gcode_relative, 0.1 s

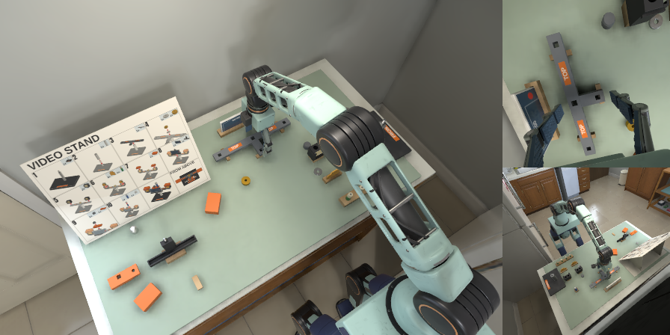R 670 27 60, 0 0 -100, -100 1 0, 104. Base. Camera 169 357 987, 40 -25 -88, -52 -85 0

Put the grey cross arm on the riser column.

G91 G1 X-0.8 Y-0.5 Z-5.9
